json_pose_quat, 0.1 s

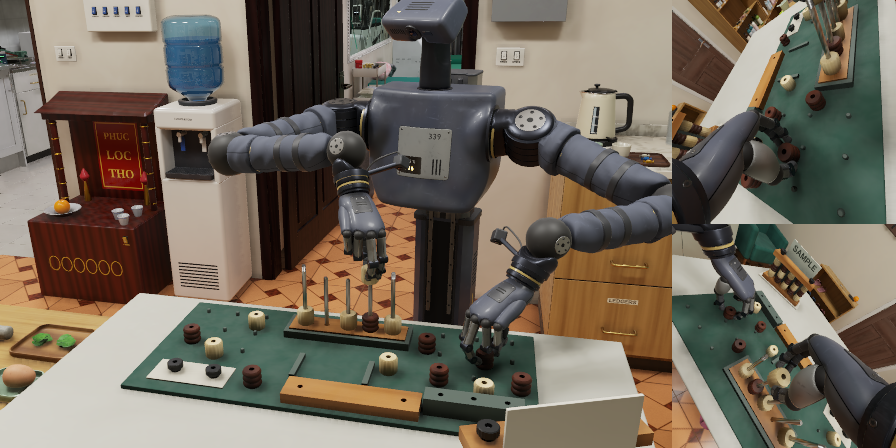R 509 30 152, 0 0 -100, 78 63 0, 25, tips 15 25 124, 24 64 125, 6 65 126, -10 43 56, -22 41 51. L 517 246 36, 0 0 -100, -78 62 0, 28, tips 15 -25 125, 24 -68 125, 6 -69 125, -10 -40 66, -21 -39 59. Base. Camera 1493 432 630, -85 -40 -35, -43 90 -2
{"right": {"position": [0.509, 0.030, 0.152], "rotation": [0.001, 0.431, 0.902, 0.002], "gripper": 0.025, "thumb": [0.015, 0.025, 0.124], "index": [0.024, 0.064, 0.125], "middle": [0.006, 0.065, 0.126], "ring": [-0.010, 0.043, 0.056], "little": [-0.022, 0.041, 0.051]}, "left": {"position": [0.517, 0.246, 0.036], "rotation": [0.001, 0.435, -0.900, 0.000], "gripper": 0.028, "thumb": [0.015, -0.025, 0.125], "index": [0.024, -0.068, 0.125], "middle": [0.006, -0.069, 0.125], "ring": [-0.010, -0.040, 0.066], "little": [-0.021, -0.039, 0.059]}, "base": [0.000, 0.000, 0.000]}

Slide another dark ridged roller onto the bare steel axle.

{"right": {"position": [0.508, 0.030, 0.147], "gripper": 0.010, "thumb": [0.015, 0.040, 0.120], "index": [0.023, 0.059, 0.124], "middle": [0.005, 0.057, 0.123], "ring": [-0.011, 0.042, 0.056], "little": [-0.021, 0.041, 0.051]}, "left": {"position": [0.516, 0.246, 0.036], "gripper": 0.012, "thumb": [0.015, -0.025, 0.124], "index": [0.023, -0.068, 0.125], "middle": [0.006, -0.064, 0.125], "ring": [-0.010, -0.040, 0.065]}}
